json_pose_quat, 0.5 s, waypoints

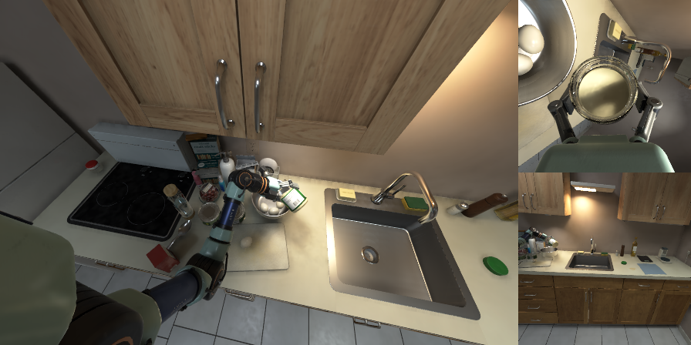R 251 462 203, 79 23 -56, 51 26 82, 83. Base. Camera 188 74 825, -10 60 -79, 99 16 0
{"arm": {"position": [0.251, 0.462, 0.203], "rotation": [0.301, 0.493, 0.734, 0.358], "gripper": 0.083}, "base": [0.000, 0.000, 0.000]}

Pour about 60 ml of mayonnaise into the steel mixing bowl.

{"arm": {"position": [0.244, 0.467, 0.211], "rotation": [0.464, 0.395, 0.712, 0.349], "gripper": 0.058}}
